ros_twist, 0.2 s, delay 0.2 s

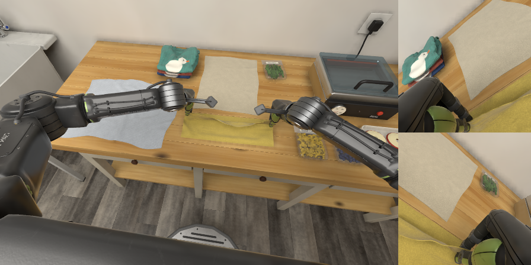R 538 -192 886, 4 -1 -100, 100 -1 4, 0, tips 15 43 125, 17 52 126, 6 45 62, -10 43 56, -22 42 51. L 544 110 887, 4 -1 -100, -100 0 -4, 0, tips 8 -45 124, 17 -51 126, 6 -46 64, -10 -43 56, -22 -42 51. Base. Head 8 56. Camera 106 10 1428, 55 8 -83, 14 -99 0

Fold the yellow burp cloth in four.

right_twist: {linear: {x: 0.010, y: 0.000, z: -0.011}, angular: {x: 0.03, y: 0.14, z: 0.00}}
right_gripper: {position: 0.000}
right_thumb: {thumb_x: 0.000, thumb_y: 0.000, thumb_z: 0.000}
right_index: {index_x: 0.000, index_y: 0.000, index_z: 0.000}
right_middle: {middle_x: 0.000, middle_y: 0.000, middle_z: 0.000}
right_ring: {ring_x: 0.000, ring_y: 0.000, ring_z: 0.000}
right_little: {little_x: 0.000, little_y: 0.000, little_z: 0.000}
left_twist: {linear: {x: 0.005, y: -0.001, z: -0.011}, angular: {x: 0.02, y: 0.14, z: 0.00}}
left_gripper: {position: 0.000}
left_thumb: {thumb_x: 0.000, thumb_y: 0.000, thumb_z: 0.000}
left_index: {index_x: 0.000, index_y: 0.000, index_z: 0.000}
left_middle: {middle_x: 0.000, middle_y: 0.000, middle_z: 0.000}
left_ring: {ring_x: 0.000, ring_y: 0.000, ring_z: 0.000}
left_little: {little_x: 0.000, little_y: 0.000, little_z: 0.000}
cmd_vel: {linear: {x: 0.000, y: 0.000}, angular: {z: 0.00}}
head: {pan: 0.00, tilt: 0.00}
